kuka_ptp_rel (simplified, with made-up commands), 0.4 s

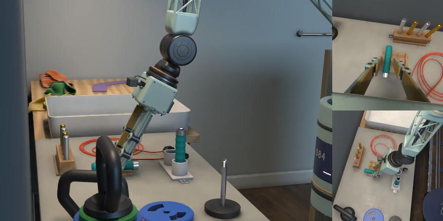R joints 5 42 131 -5 -22 1, 758 -49 50, 47 -1 -88, -2 -100 0, 45. Torso joints 152. Camera 999 1249 494, -27 -94 -23, -96 27 2

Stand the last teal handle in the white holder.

PTP_REL {A1 0.03, A2 0.55, A3 -0.35, A4 0.01, A5 -0.18, A6 -0.04}
